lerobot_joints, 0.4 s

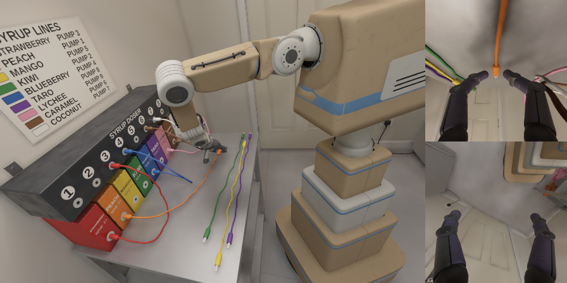R joints -14 138 25 135 -55 32 73, 272 -345 285, 0 0 -100, 0 100 0, 126, tips 0 -74 146, 0 74 147. L joints -7 97 -59 106 9 8 -26, 270 480 24, 49 -32 -81, 55 84 0, 26, tips 0 21 146, 0 -22 146. Torso joints 538. Base. Camera -477 569 609, 82 -8 -57, -25 -94 -22
{"right_j1.pos": -14.3, "right_j2.pos": 138.1, "right_j3.pos": 24.9, "right_j4.pos": 135.4, "right_j5.pos": -55.0, "right_j6.pos": 32.0, "right_j7.pos": 73.2, "right_grip.pos": 100, "right_thumb_x.pos": 0.0, "right_thumb_y.pos": -74.4, "right_thumb_z.pos": 146.1, "right_index_x.pos": 0.0, "right_index_y.pos": 73.6, "right_index_z.pos": 146.7, "left_j1.pos": -7.3, "left_j2.pos": 96.7, "left_j3.pos": -58.9, "left_j4.pos": 105.5, "left_j5.pos": 9.3, "left_j6.pos": 8.4, "left_j7.pos": -25.9, "left_grip.pos": 21, "left_thumb_x.pos": 0.0, "left_thumb_y.pos": 21.0, "left_thumb_z.pos": 146.0, "left_index_x.pos": 0.0, "left_index_y.pos": -21.7, "left_index_z.pos": 146.5, "t1.pos": 538.2, "forward.pos": 0.0, "left.pos": 0.0, "turn_left.pos": 0.0}

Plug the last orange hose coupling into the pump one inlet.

{"right_j1.pos": -14.3, "right_j2.pos": 138.1, "right_j3.pos": 25.0, "right_j4.pos": 135.4, "right_j5.pos": -55.0, "right_j6.pos": 32.0, "right_j7.pos": 73.3, "right_grip.pos": 100, "right_thumb_x.pos": 0.0, "right_thumb_y.pos": -74.4, "right_thumb_z.pos": 146.1, "right_index_x.pos": 0.0, "right_index_y.pos": 73.6, "right_index_z.pos": 146.8, "left_j1.pos": -7.2, "left_j2.pos": 94.6, "left_j3.pos": -58.3, "left_j4.pos": 103.7, "left_j5.pos": 8.1, "left_j6.pos": 8.9, "left_j7.pos": -27.2, "left_grip.pos": 9, "left_thumb_x.pos": 0.0, "left_thumb_y.pos": 13.0, "left_thumb_z.pos": 146.0, "left_index_x.pos": 0.0, "left_index_y.pos": -13.9, "left_index_z.pos": 146.5, "t1.pos": 538.2, "forward.pos": 0.0, "left.pos": -0.1, "turn_left.pos": 0.0}
